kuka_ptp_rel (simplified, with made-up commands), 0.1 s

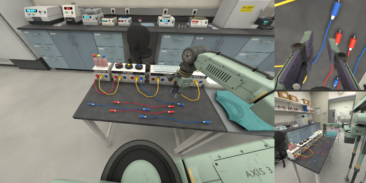R joints 84 109 -83 110 110 -90 109, 633 -197 85, 0 0 -100, -99 -15 0, 24. Torso joints 580. Base. Head 5 47. Camera 235 7 509, 68 6 -73, 9 -100 0

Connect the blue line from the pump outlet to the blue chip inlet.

PTP_REL {A1 1.34, A2 0.15, A3 -0.17, A4 0.13, A5 0.06, A6 0.39, A7 2.59}
